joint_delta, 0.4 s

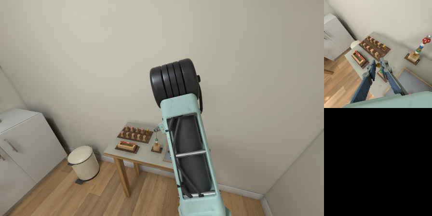R joints -11 32 -30 117 102 41 55, 623 -10 205, 64 33 -69, 45 -89 -1, 17. Torso joints 395. Base. Camera 7 113 754, 83 -21 -52, -25 -97 0

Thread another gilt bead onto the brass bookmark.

R507582509503607537400497 B500500500
